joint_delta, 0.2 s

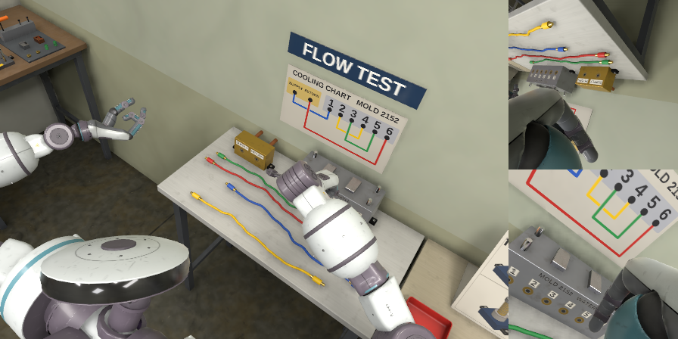R joints 125 43 -69 117 52 -106 67, 749 -152 170, 12 -16 -98, 98 -15 14, 11, tips 21 36 153, 23 80 155, 8 54 93. L joints 123 113 -81 130 -45 10 8, 616 508 265, 93 8 35, -28 78 56, 13, tips 22 -35 153, 23 -81 154, 9 -55 93. Torso joints 289. Base. Camera 25 -362 1080, 57 37 -74, 60 -80 7

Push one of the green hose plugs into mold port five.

R511489466491477491462501t500500500i500501500m500500500 L558490424525543422505500t500500500i500499500m499500500 B500500500
